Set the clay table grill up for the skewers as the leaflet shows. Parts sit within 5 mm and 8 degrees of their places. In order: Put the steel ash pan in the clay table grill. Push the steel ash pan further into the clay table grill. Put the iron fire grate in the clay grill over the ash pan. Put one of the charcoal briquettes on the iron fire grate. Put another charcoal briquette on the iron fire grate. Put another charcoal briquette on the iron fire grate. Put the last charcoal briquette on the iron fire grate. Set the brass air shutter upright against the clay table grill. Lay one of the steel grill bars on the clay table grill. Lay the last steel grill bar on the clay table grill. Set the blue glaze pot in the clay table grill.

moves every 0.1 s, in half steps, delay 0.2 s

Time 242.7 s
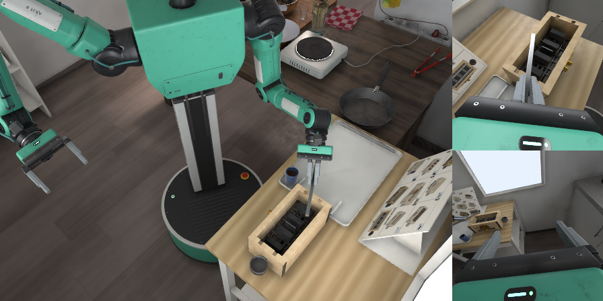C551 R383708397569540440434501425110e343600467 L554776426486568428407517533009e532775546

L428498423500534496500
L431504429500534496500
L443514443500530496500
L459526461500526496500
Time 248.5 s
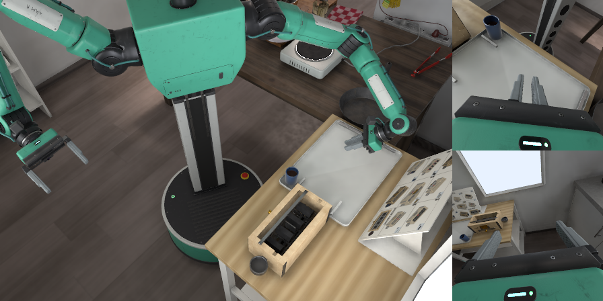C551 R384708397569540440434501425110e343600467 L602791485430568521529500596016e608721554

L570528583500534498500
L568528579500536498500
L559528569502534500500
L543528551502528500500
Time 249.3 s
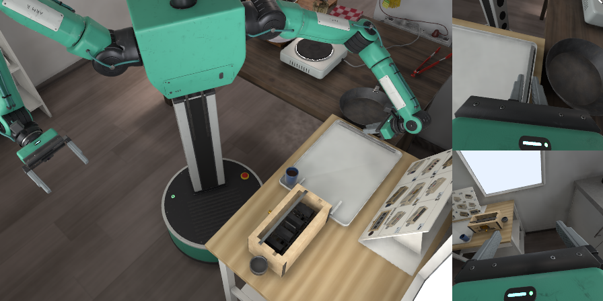C551 R384708397569540440434501425110e344600467 L626802511444568548565500576016e610718551

hold
hold
hold
L496498500
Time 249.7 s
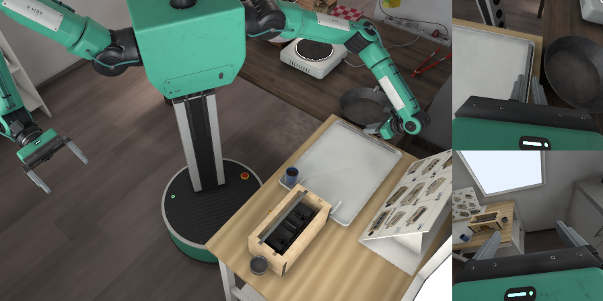C551 R384708397569540440434501425110e344600467 L626802511445568549566499575016e610718551

hold
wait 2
L490516488
L484532478
L486534482
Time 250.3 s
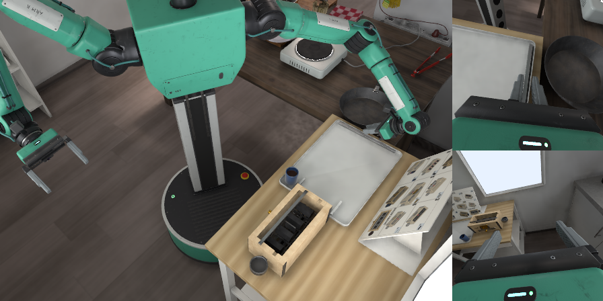C551 R384708397569540440434501425110e344600467 L626802511445568549566499575016e610720550

L496522492
L494512496
L490504492
L486504490
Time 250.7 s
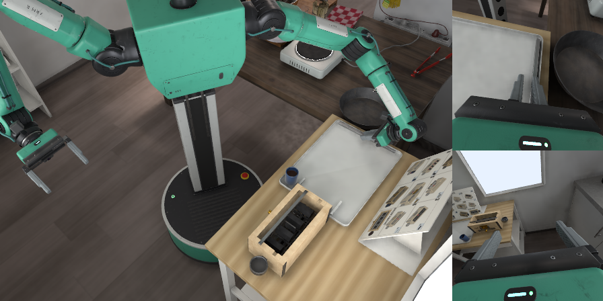C551 R384708397569540440434501425110e344600467 L624808507445568549566499575016e608725547

L488504488
L488504488
L488502488
L492492494e504490502
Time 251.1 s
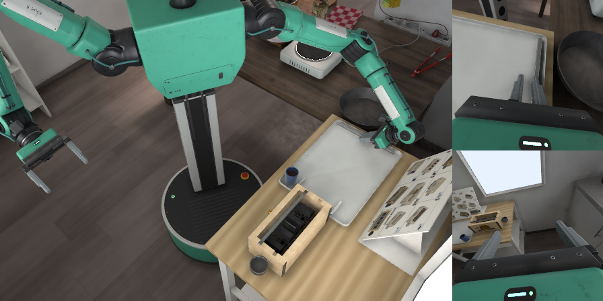C551 R384708397569540440434501425110e343600467 L621808505445568549566499575016e608726546

L496480500e512472508
L510466516e520454512
L517464528
L514474522
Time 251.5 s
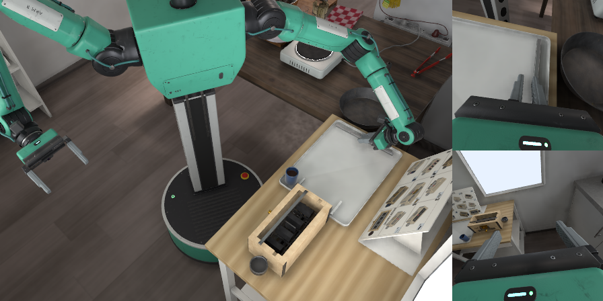C551 R384708397569540440434501425110e343600467 L620806504445568549566499575016e610721547

hold
hold
hold
L500516504500500500503
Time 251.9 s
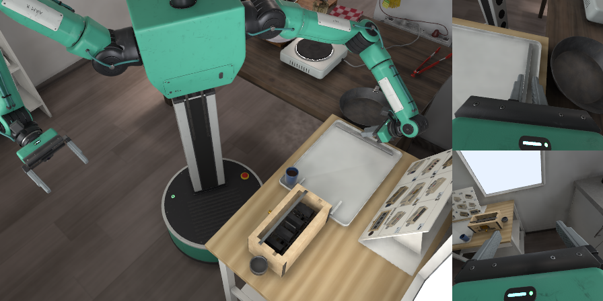C551 R384708397569540440434501425110e343600467 L623802507445568549566499575016e611718549

L500534504
L498536504500498500494
L498526502
L498516500
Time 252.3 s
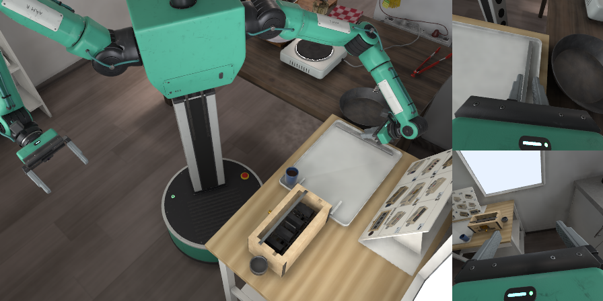C551 R384708397569540440434501425110e343600467 L623807508445568549566500576019e610722547

L496516502
hold
L502502502
hold
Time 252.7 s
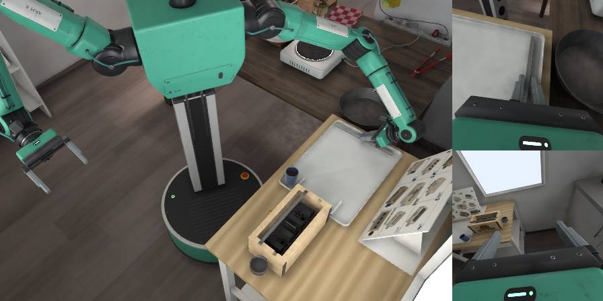C551 R384708397569540440434501425110e343600467 L623810508444568548565500576014e609724546

hold
hold
hold
hold
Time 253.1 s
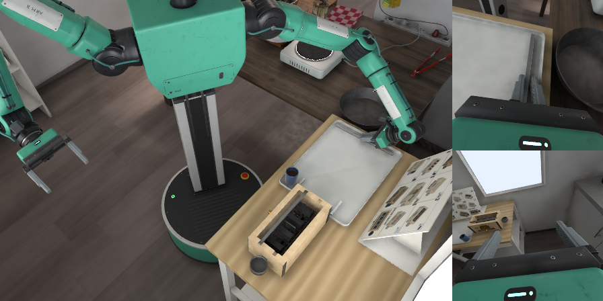C551 R384708397569540440434501425110e343600467 L623811508444568548565499576014e609724546

L500496502
hold
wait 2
L498498502500500498486
hold
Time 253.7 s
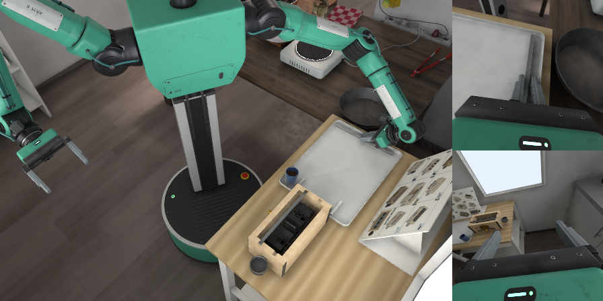C551 R384708397569540440434501425110e343600467 L623810508444568548565499576014e609723546

hold
hold
L498490500
L498472500
L492452492498494502500
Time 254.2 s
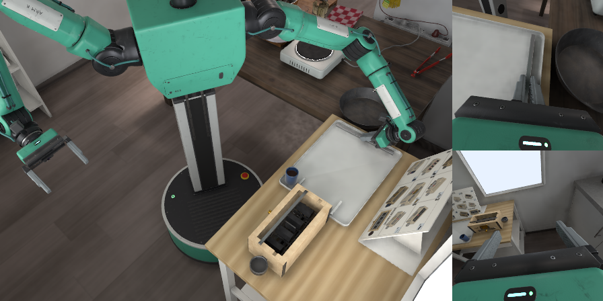C551 R384708397569540440434501425110e343600467 L623810508445568548565499576009e609723547

L477440472496484502500
L461438449496474500500
L447442429496468498500
L436450419496466500500
